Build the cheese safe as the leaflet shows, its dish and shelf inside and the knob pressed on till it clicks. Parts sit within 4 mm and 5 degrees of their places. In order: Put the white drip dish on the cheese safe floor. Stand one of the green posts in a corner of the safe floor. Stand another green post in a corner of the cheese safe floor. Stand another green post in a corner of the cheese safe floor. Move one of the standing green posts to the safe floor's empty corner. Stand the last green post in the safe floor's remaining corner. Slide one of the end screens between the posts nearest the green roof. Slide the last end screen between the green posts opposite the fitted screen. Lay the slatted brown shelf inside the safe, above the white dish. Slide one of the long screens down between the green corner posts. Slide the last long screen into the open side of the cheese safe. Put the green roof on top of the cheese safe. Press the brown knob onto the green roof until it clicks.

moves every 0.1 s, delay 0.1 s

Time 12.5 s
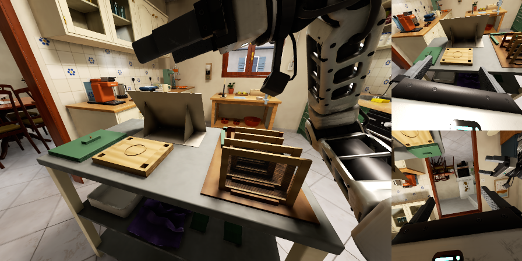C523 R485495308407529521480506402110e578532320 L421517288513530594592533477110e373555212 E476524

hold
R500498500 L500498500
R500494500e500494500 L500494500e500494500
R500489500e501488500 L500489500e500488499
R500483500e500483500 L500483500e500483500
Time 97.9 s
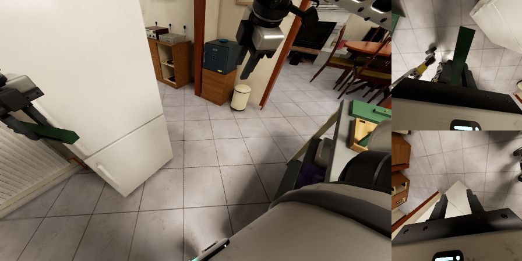C545 R532539350494593537514538409046e600511306 L400562310499600500524500597023e380525243 E474545

B520500478
B524499472
R501500500 L501500501 B528499467
B532499462
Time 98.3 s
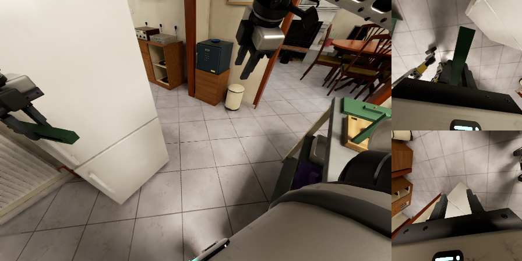C545 R533539350494593537514538409046e600511306 L400562310499600500524500597023e380525243 E474545

B536499458
B540498453
L500500501 B544498448
R501501501 B547497444
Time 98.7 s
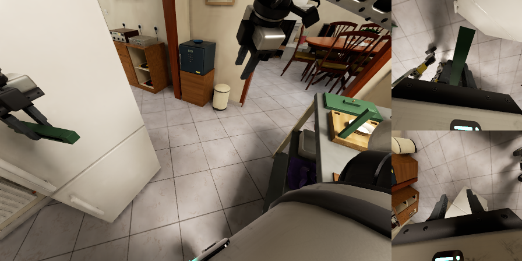C545 R533539350494593537514538409046e600511305 L401562310499600500524500597023e380525243 E474545

B551497440
B554497436
B557497433
B560496430
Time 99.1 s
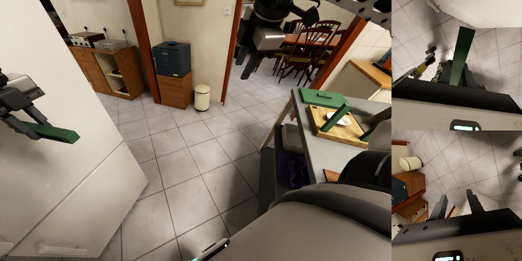C545 R533539350494593537514538409046e600512305 L401562310499600500524500597023e380525243 E474545

R501500500 B563496426
L501500501 B565495423
B567495421
B568495420
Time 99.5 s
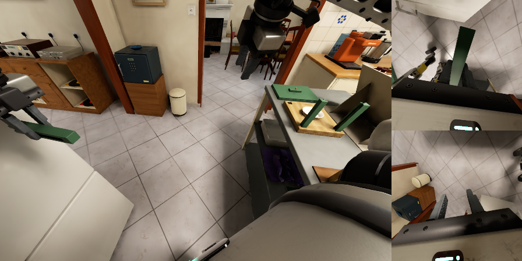C545 R533539350494593537514538408046e601512306 L401562310499600500524500597023e380525250 E474545

B570495418
B571494416
B572494414
B573494414
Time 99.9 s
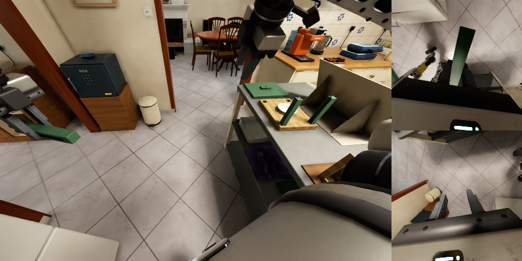C545 R533539350494593537514538409046e600512305 L401562310499600500524500597023e381525243 E474545

B573494414
B573494414
B573494414
B572495414
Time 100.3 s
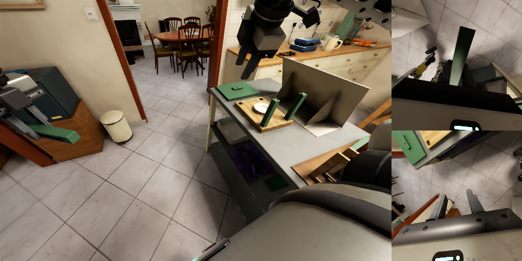C545 R533539350494593537514538408046e600512305 L401562310499600500524500597023e381525243 E474545

B571495415
B570495417
B569495419
B568495421
